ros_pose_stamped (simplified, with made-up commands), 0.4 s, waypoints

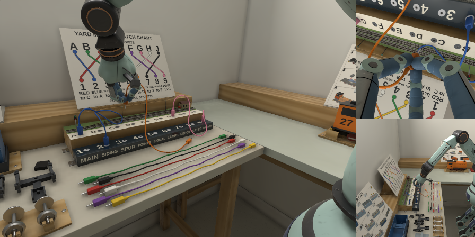R 550 118 173, 41 -32 -85, 44 89 -12, 3, tips 0 -13 146, 2 1 143, -11 7 146. Base. Camera -39 349 326, 76 -56 -33, -58 -81 4
pose: {position: {x: 0.5503, y: 0.1179, z: 0.1733}, orientation: {x: 0.201, y: 0.942, z: -0.116, w: 0.244}}
gripper: {position: 0.0030}
thumb: {thumb_x: 0.0000, thumb_y: -0.0125, thumb_z: 0.1459}
index: {index_x: 0.0021, index_y: 0.0012, index_z: 0.1431}
middle: {middle_x: -0.0113, middle_y: 0.0074, middle_z: 0.1458}
base: {forward: 0.0000, left: 0.0000, turn_left: 0.000}

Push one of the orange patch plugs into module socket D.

pose: {position: {x: 0.5917, y: 0.0783, z: 0.1369}, orientation: {x: 0.135, y: 0.927, z: -0.178, w: 0.302}}
gripper: {position: 0.0000}
thumb: {thumb_x: 0.0000, thumb_y: -0.0028, thumb_z: 0.1410}
index: {index_x: -0.0022, index_y: -0.0014, index_z: 0.1403}
middle: {middle_x: -0.0015, middle_y: -0.0025, middle_z: 0.1390}
